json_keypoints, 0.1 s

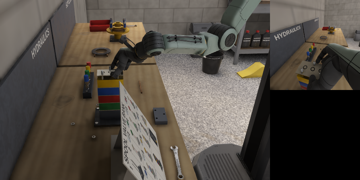R 767 129 239, 61 -2 -79, 0 -100 2, 29, tips 21 23 133, 21 89 134, 8 54 75, -14 52 67. Base. Camera 751 1138 733, -7 -86 -50, -100 8 1
{"arm": {"points": [693.7, 130.4, 334.1, 766.9, 153.1, 238.6, 766.7, 104.1, 239.4], "thumb": [21.2, 23.3, 133.0], "index": [21.3, 89.2, 134.5], "middle": [7.9, 53.7, 75.4], "ring": [-13.6, 52.0, 67.1]}, "base": [0.0, 0.0, 0.000]}

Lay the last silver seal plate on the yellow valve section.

{"arm": {"points": [693.8, 130.5, 328.0, 766.9, 145.6, 232.6, 766.8, 111.7, 233.2], "thumb": [22.1, 48.3, 124.1], "index": [26.0, 65.8, 125.2], "middle": [7.9, 53.7, 75.3], "ring": [-13.6, 52.1, 67.0]}}
